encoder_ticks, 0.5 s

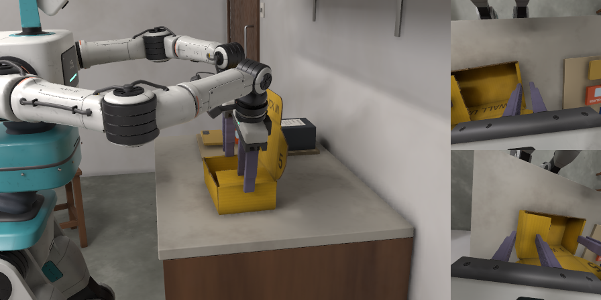R joints 85 40 -82 82 -81 84 -141, 532 -166 922, -1 29 -96, -5 96 29, 52. L joints 95 7 -94 67 -88 96 -118, 523 50 925, 0 15 -99, -5 99 15, 21. Torso joints 337. Base. Camera 342 -1226 1337, 13 94 -31, 99 -14 -2
3020,2500,1119,2980,1123,3008,441,52,3127,2130,974,2814,1045,3142,711,21,337,0,0,2048

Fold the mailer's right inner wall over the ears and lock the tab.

3037,2422,1063,2970,1047,3036,513,52,3116,2126,966,2808,1041,3134,708,22,336,0,0,2048
